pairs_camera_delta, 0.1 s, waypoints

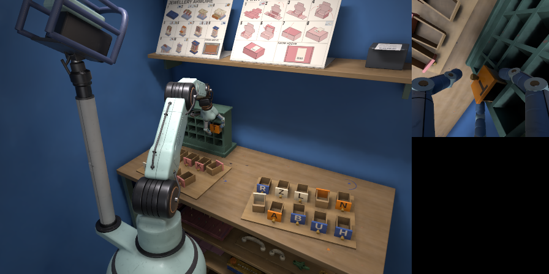R 43 -54 1516, 24 67 70, 49 -71 51, 71, tips 0 -43 147, 38 22 147, -38 22 147. Base. Camera 871, -6 -88 -47

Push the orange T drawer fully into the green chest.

position x=-10 y=+8 z=-14 rotation rx=-0.2 ry=+0.0 rz=+0.1 grip=+1 thumb thumb_x=+0 thumb_y=+0 thumb_z=+0 index index_x=+0 index_y=+0 index_z=+0 middle middle_x=+0 middle_y=+0 middle_z=+0 | base forward=+0 left=+1 turn_left=+0.0
